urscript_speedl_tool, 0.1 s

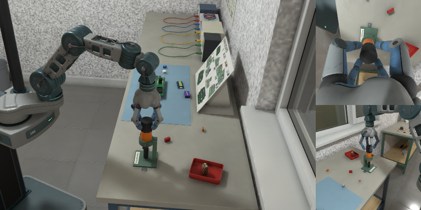R -14 854 1154, 0 100 0, 75 0 -66, 59, tips 0 -39 157, 39 0 157, 0 39 157, -39 0 157. Camera 1059, 2 56 83, 100 -4 0

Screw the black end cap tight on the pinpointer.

speedl(in_tool([0.000, 0.000, 0.004, 0.04, 0.00, -2.07]), a=5)
rq_move(162)
set_thumb([0.000, 0.000, 0.000])
set_index([0.000, 0.000, 0.000])
set_middle([0.000, 0.000, 0.000])
set_ring([0.000, 0.000, 0.000])
